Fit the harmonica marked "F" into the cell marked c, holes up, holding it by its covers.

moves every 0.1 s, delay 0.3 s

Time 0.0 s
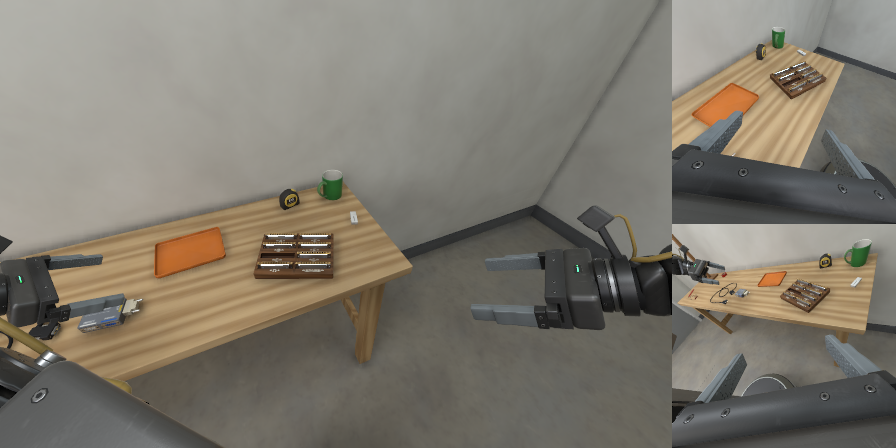C541 R559589319427556539555515582110e650577253 L396608337555555564571510430110e367508287

hold
Le498500493
Le495500483
Le493501474
Le492502471
Le493503471
Le493505471
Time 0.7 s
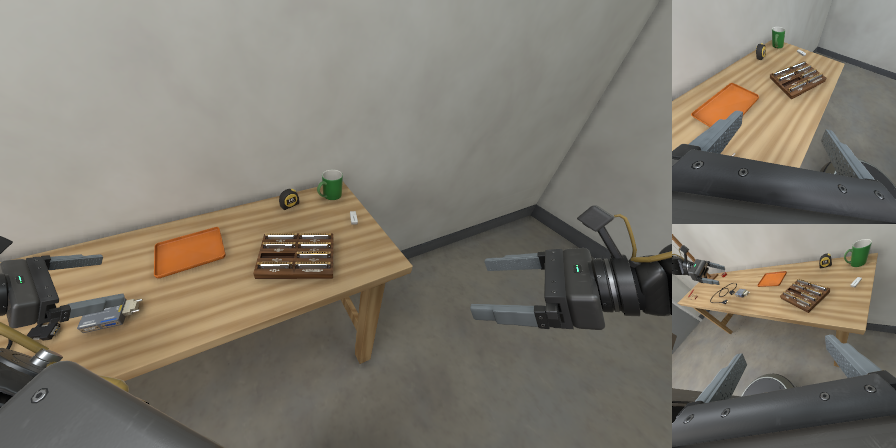C541 R559589319427556539555515582110e650577253 L396608337554555564571510430110e366508284

Le493507472
Le493508471
Le494509472
L503501501500501501460e495509480
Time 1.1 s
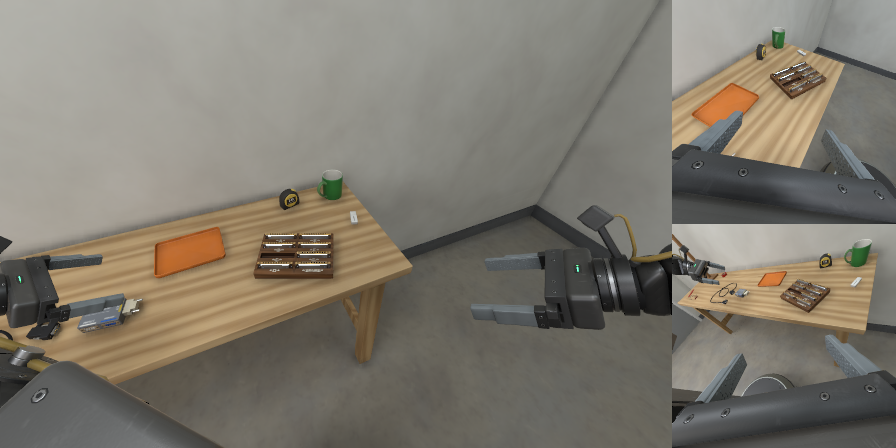C541 R559589319427556539555515582110e650577253 L396608337554555564571510430110e363509273

L510502505499502501460e496507492
L518504510498504502460e497506505
L526507515497505504460e498506516
L534509519497507505460
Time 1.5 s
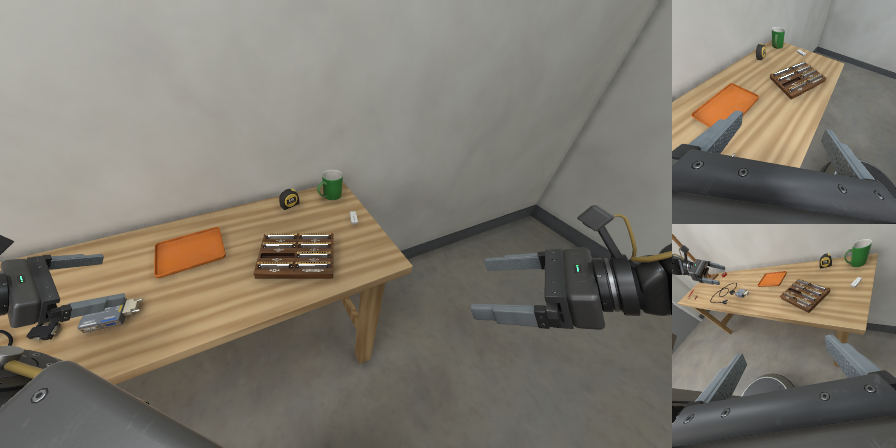C541 R559589319427556539555515582110e650577253 L397608337555555563571511430110e360513263

L541511523496509506460
L547512525496510506462
L548513526496510507500
L548513526496510507500
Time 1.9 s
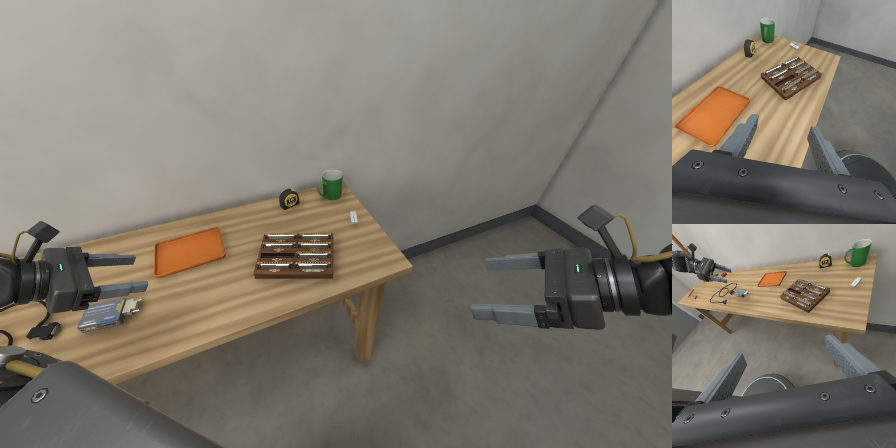C541 R559589319427556539555515582110e650577253 L408611343556560557564511424062e359516268

L547512526495510507500
L548512526495510507500
L547512526496510507500
L547512527496510507500
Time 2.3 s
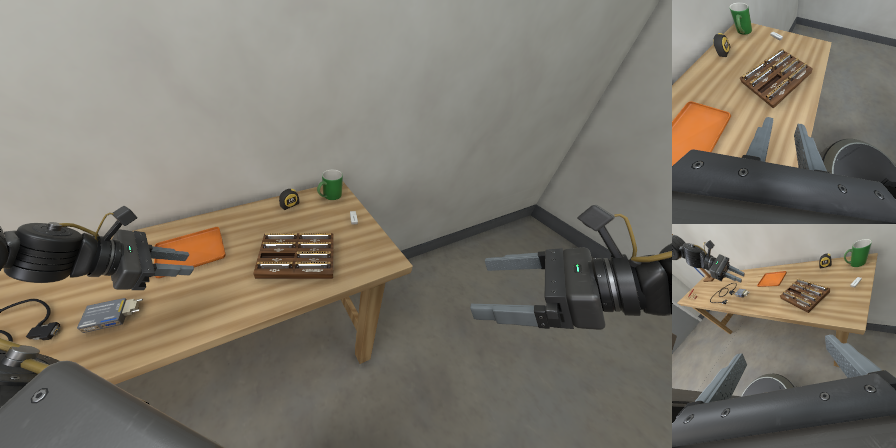C541 R559589319427556539555515582110e650577253 L424616352558567546553512416031e358524284

L545512527496510507500e518603548
L543512526496509507500e536602553
L546512526496510507500e551580559
L547513525496510507500e559549560
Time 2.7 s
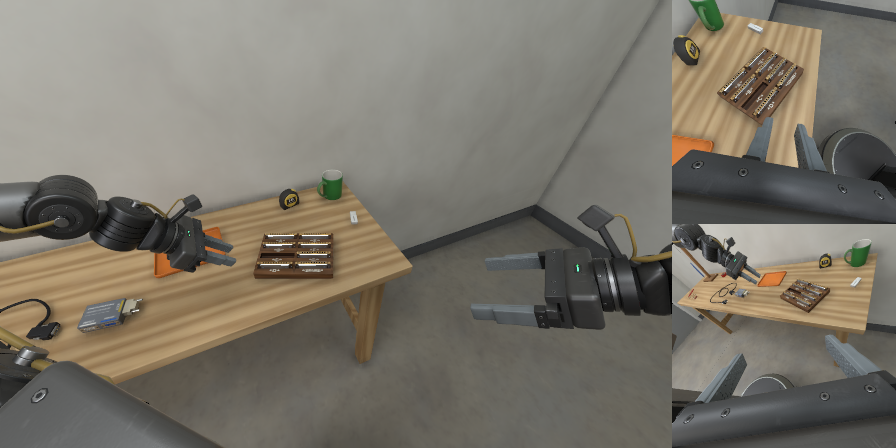C541 R559589319427556539555515582110e650577253 L446621364557576532539510408031e359548301

L549514525496511508500e559521558
L547517525496511508500e557502553
L545521524496511508500e555492547
L541524522496510507500e552489540
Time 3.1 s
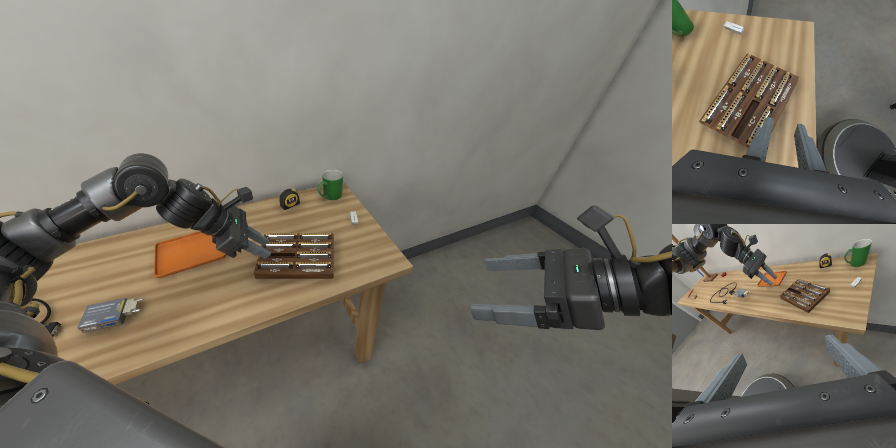C541 R559589319427556539555515582110e650577253 L463627374554582520525508404031e375580322

L534526518497509506500e545489531
L527527514497507505500e539493523
L518526509498506505500
L511523505498505504500
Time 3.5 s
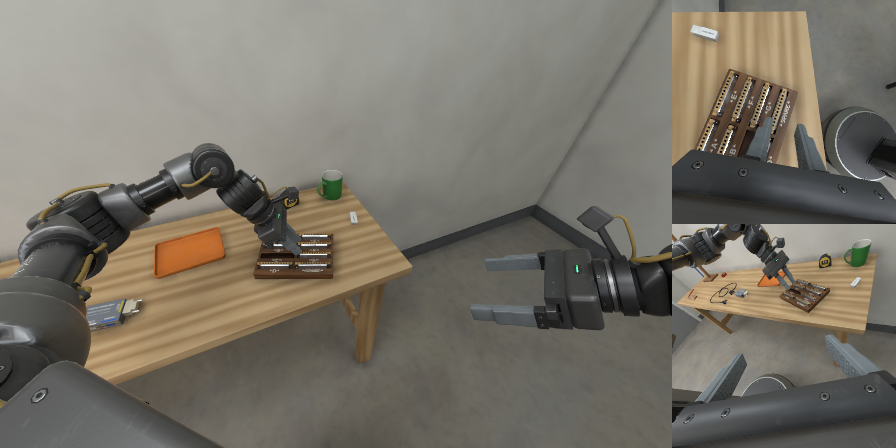C541 R559589319427556539555515582110e650577253 L481635383547588508510503401031e397579341

L506519502
L503513501500502501500
L501507500500501501500
L500502500
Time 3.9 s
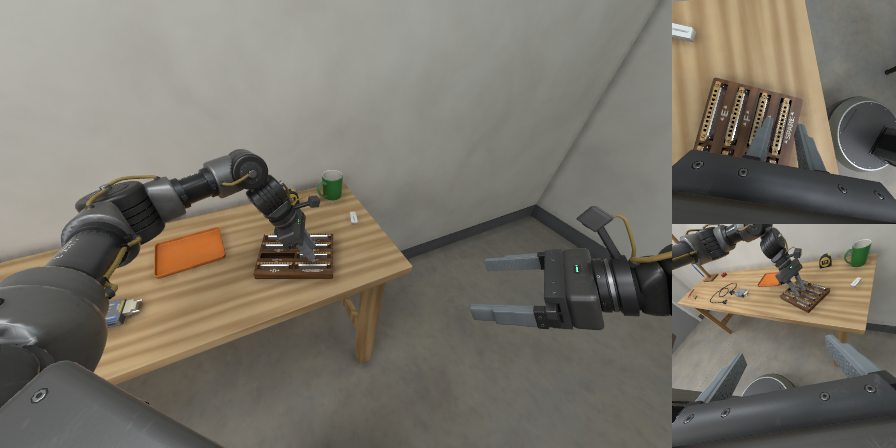C541 R559589319427556539555515582110e650577253 L488645386542591501501500400031e411578348

hold
hold
hold
L500506500
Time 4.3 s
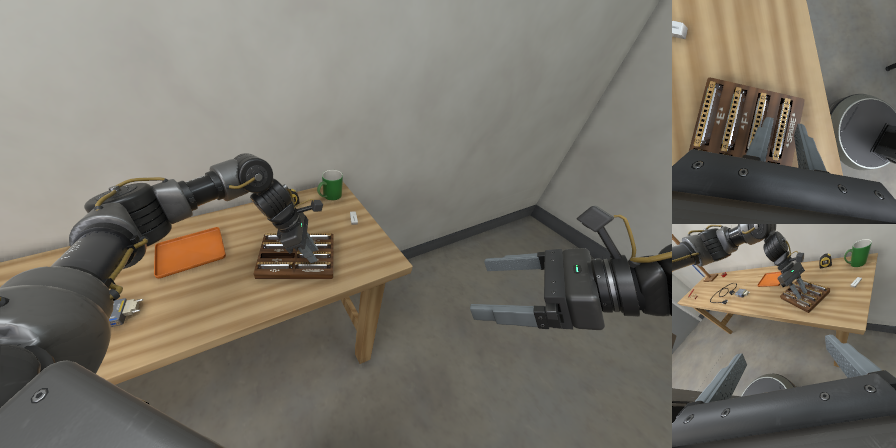C541 R559589319427556539555515582110e650577253 L488648387542591500500500400031e413579349

L500513500
L500518499
L500518500
L500515500
L500511500
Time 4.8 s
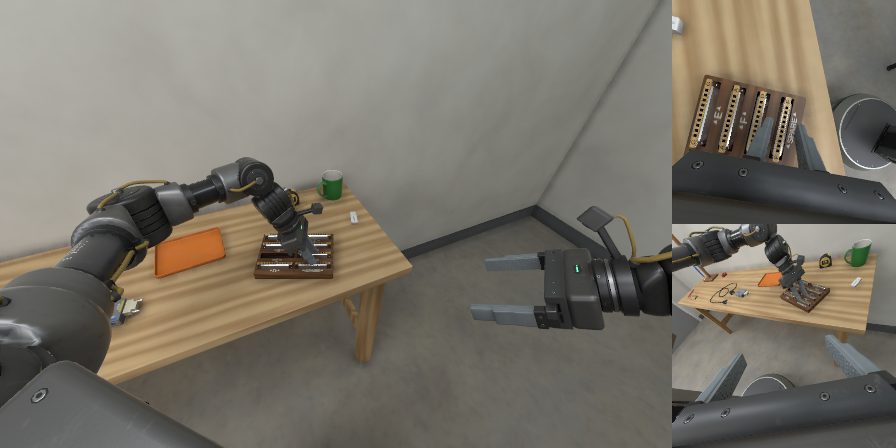C541 R559589319427556539555515582110e650577253 L488651387541591500500500400031e413581348

L500507500
L500505499
hold
hold
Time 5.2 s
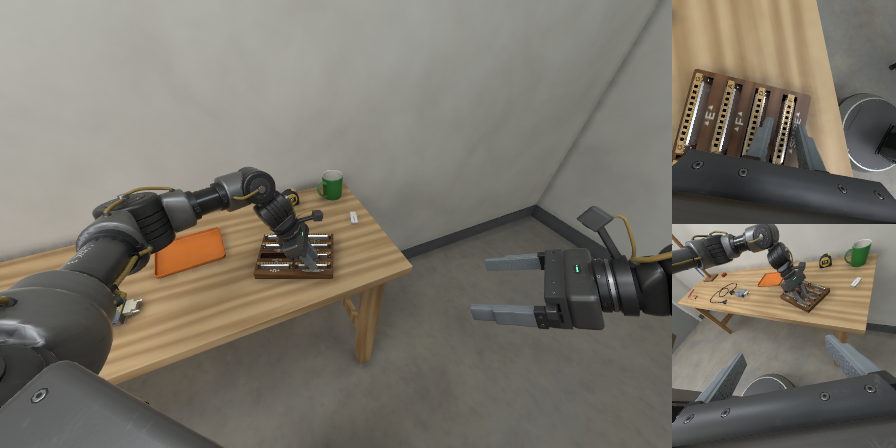C541 R559589319427556539555515582110e650577253 L488656387542591500500500400031e414583348

hold
L499500500500500500469
hold
hold
hold
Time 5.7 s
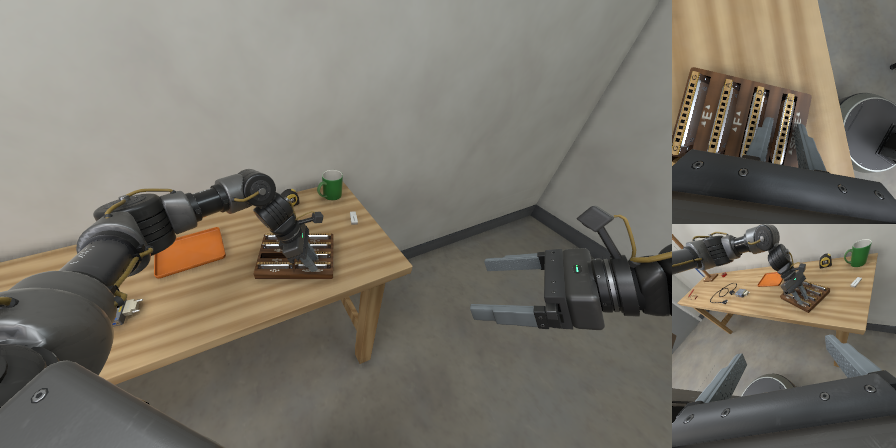C541 R559589319427556539555515582110e650577253 L488657387542591500500500400031e414584348

L500499500
L500497500
L500494500
L500490500
L500487500
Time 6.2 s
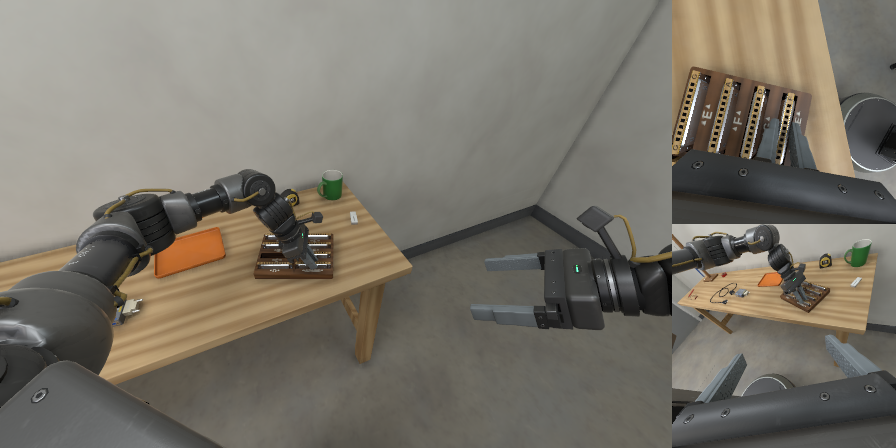C541 R559589319427556539555515582110e650577253 L488657387542591500500500400016e414584347

L500482500
L497478501
L487479505
L476483508
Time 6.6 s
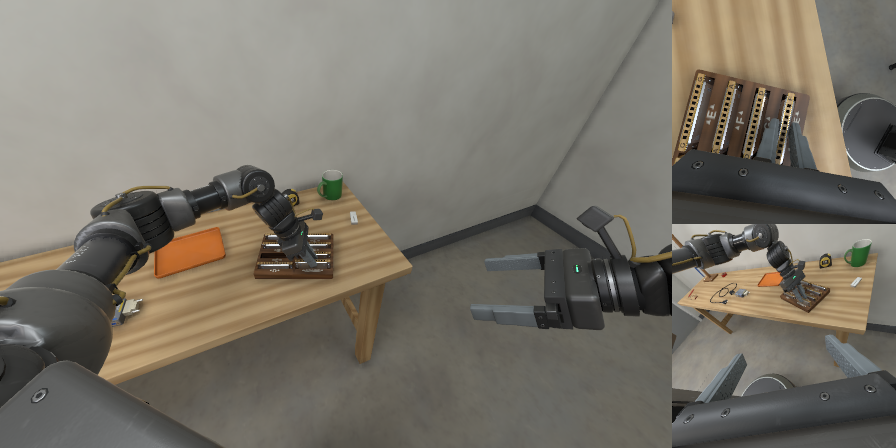C541 R559589319427556539555515582110e650577253 L488655387542591500500500400016e413583348

L468490511
L465496512e483488496
L464500513e484487496
L465500514e486489496
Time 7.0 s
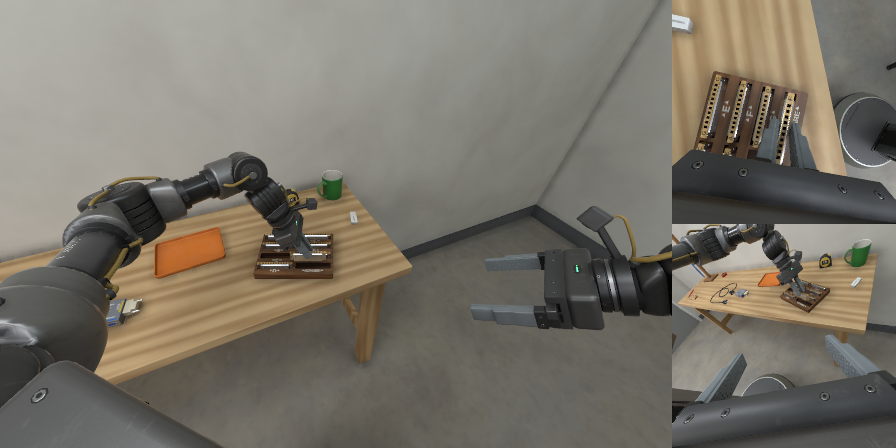C541 R559589319427556539555515582110e650577253 L483646388542591500500500400016e410578348

L468502512
L472504510
L479508507
L486512505
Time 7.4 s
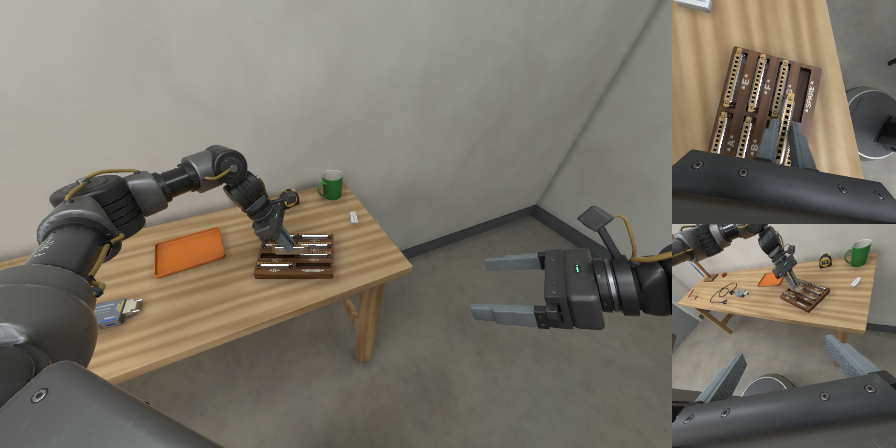C541 R559589319427556539555515582110e650577253 L470646393542591500500500400016e404574346

L494512502
L498510501
L500507500
L500505500
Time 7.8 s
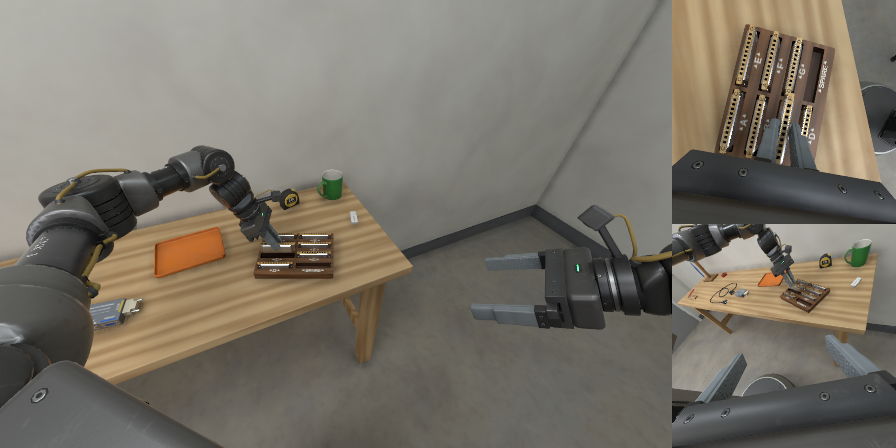C541 R559589319427556539555515582110e650577253 L461648396542591500500500400016e402573345

L500503499
hold
hold
hold
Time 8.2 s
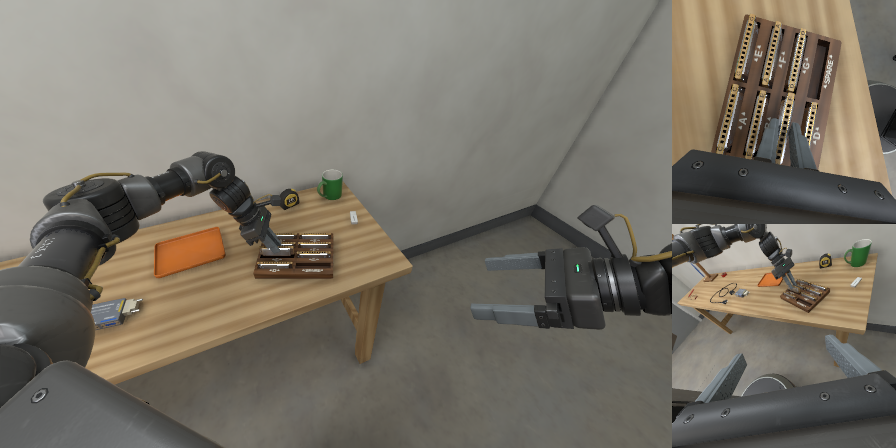C541 R559589319427556539555515582110e650577253 L460652397542591500500500400016e402575345

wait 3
L500500500
L500502500
L500504500
L500505500
L500504500
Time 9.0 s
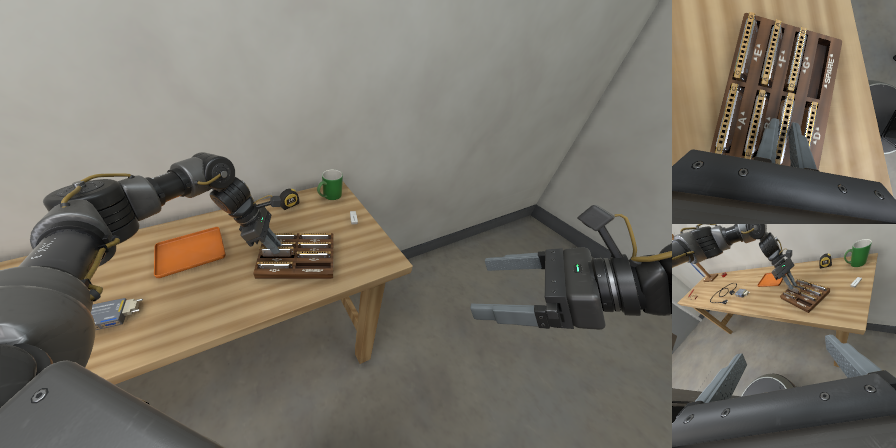C541 R559589319427556539555515582110e650577253 L460652397542591500500500400016e402575345

L500505499
L500505499
L499506500
L499506500
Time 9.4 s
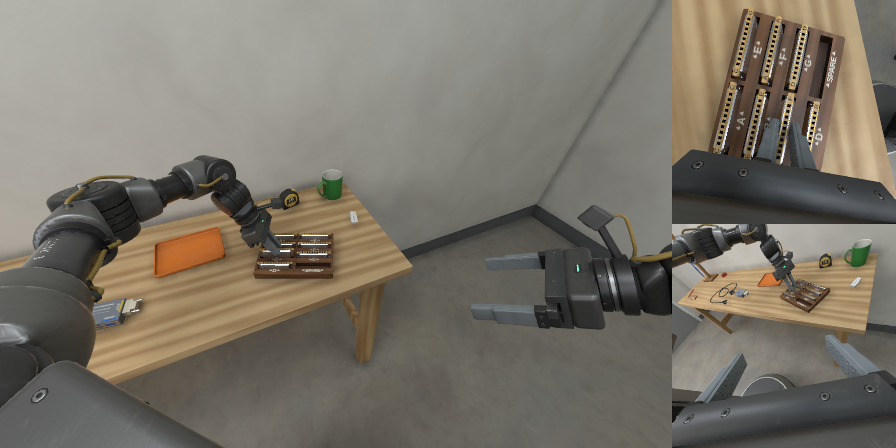C541 R559589319427556539555515582110e650577253 L460654397542591500500500400016e403576345

L500506500
L500504500
L500502500
hold
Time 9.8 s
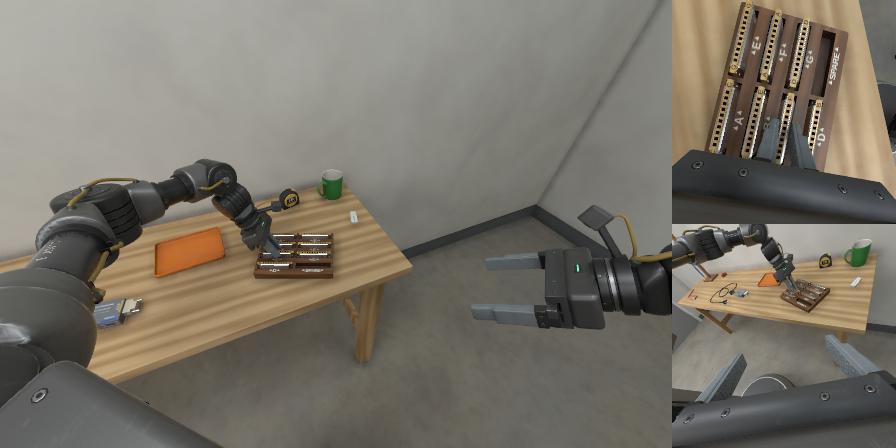C541 R559589319427556539555515582110e650577253 L460656396542591500500500400016e403577345

hold
L500501500500500500515
hold
hold
hold
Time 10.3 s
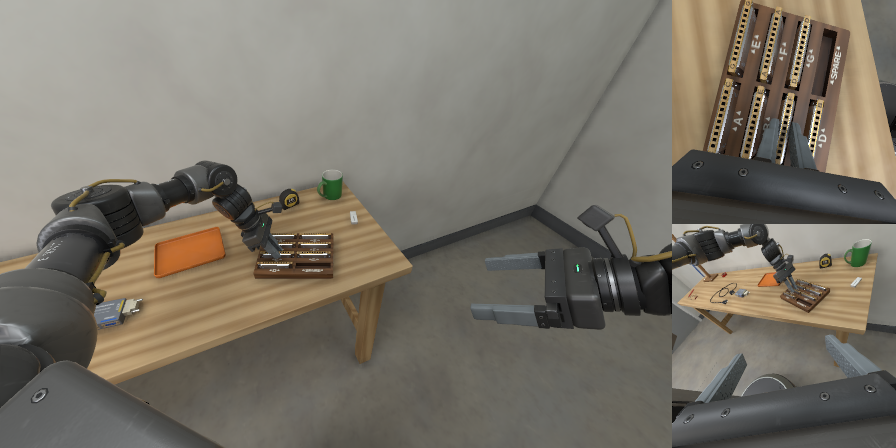C541 R559589319427556539555515582110e650577253 L460657397542591500500500400016e403577345

L500498500
L500489499
L499477498
L496465492
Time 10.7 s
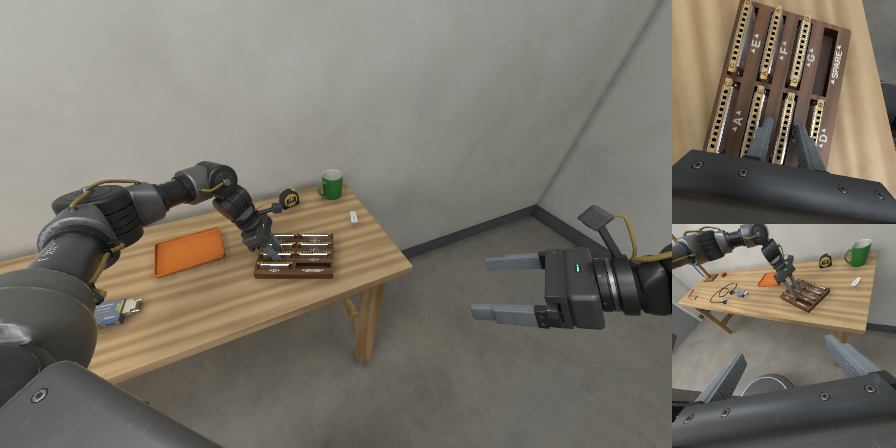C541 R559589319427556539555515582110e650577253 L460657397542591500500500400031e403578345

L491458483
L486456473
L484460468e465476481
L486468471e471477483
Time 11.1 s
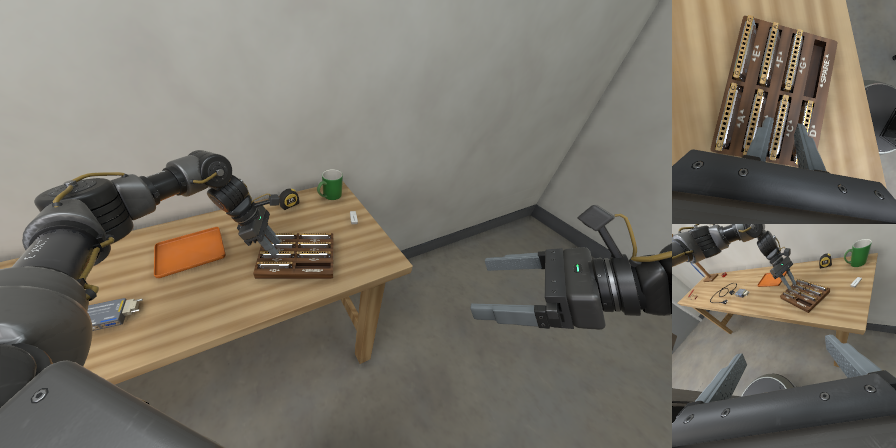C541 R559589319427556539555515582110e650577253 L459648395542591501500500400031e400574344

L489477477e479485486
L494488487
L498496495
hold
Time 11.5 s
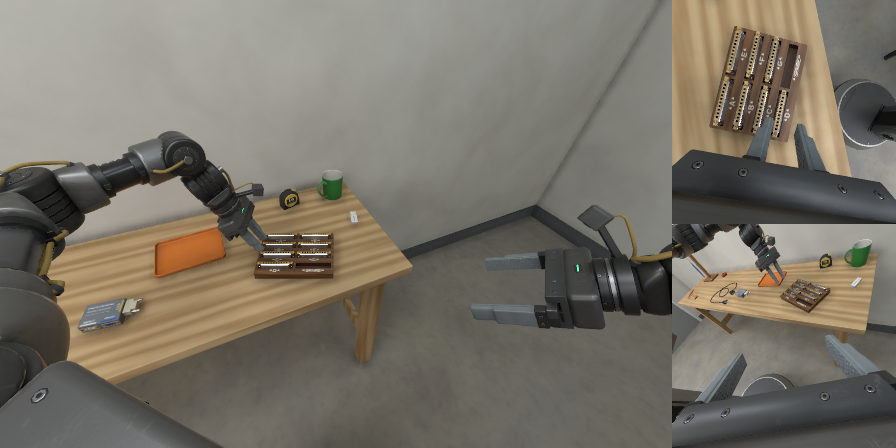C541 R559589319427556539555515582110e650577253 L454633384541591501500501400031e388566337

hold
hold
hold
hold
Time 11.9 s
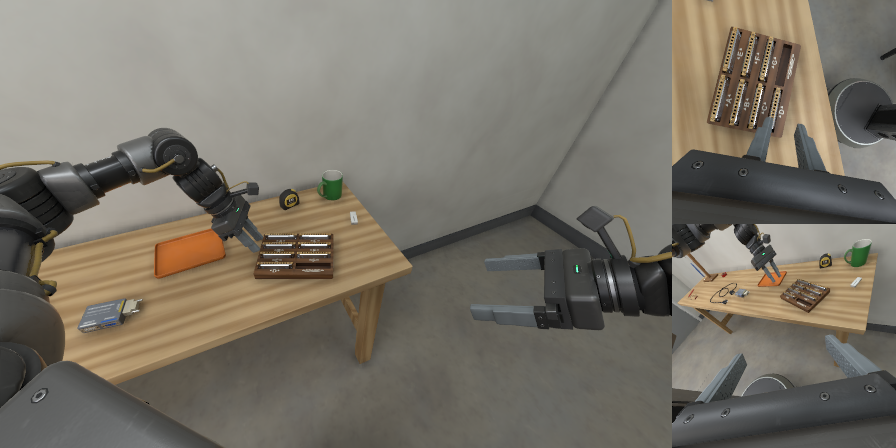C541 R559589319427556539555515582110e650577253 L453632381542591500500500400031e385564335

hold
hold
hold
hold
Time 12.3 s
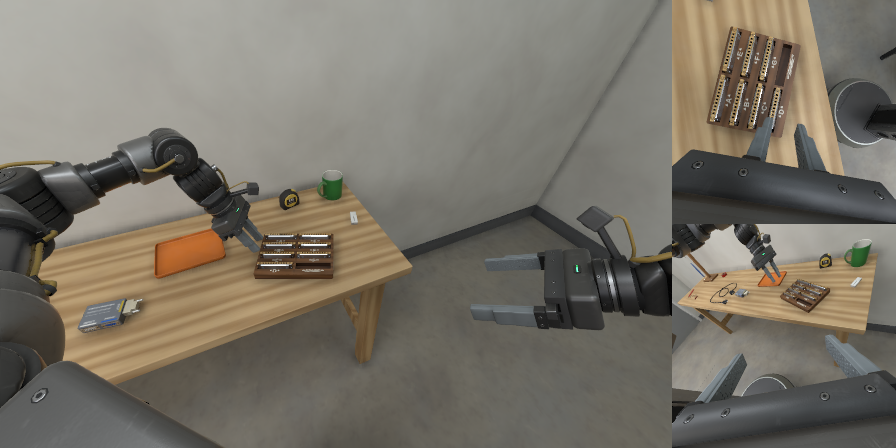C541 R559589319427556539555515582110e650577253 L453632382542591500500500400031e385564335

hold
hold
hold
hold
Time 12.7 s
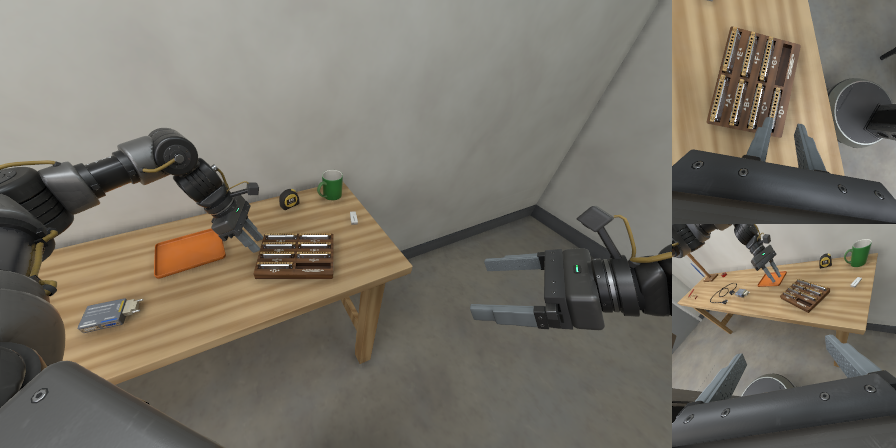C541 R559589319427556539555515582110e650577253 L453632382542591500500500400031e385564335

done
